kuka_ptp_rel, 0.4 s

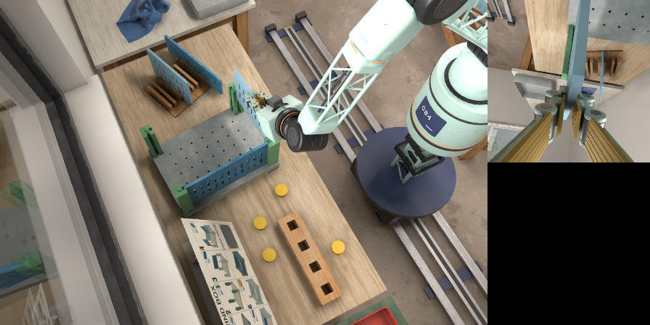R joints -2 41 117 102 -57 -26, 729 -251 317, 7 -82 -57, 100 8 0, 8. Torso joints 221. Camera 1059 443 1545, -15 -37 -92, -90 43 -3

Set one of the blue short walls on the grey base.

PTP_REL {A1 0.00, A2 6.65, A3 0.09, A4 -4.48, A5 1.13, A6 8.03}
GRIP(0.0)
